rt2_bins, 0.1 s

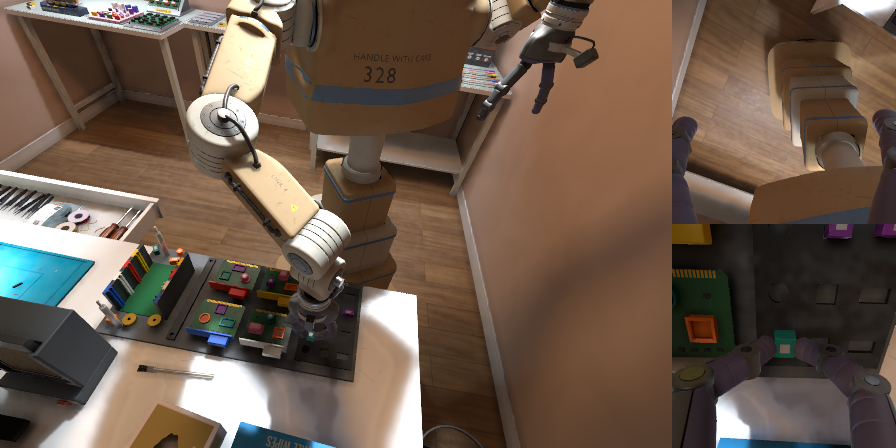R 431 -312 55, 1 0 -100, 51 86 0, 10, tips 0 -13 145, 0 14 146. L 282 145 438, 0 0 -100, 0 -100 0, 126, tips 0 75 146, 0 -74 147. Base. Camera 682 -431 689, -61 33 -72, 37 92 11

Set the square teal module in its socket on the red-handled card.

0 113 118 130 129 128 127 255 128 129 128 128 128 128 128 128 128 128 128 128 0 128 128 128 128 128 128 128 128 128
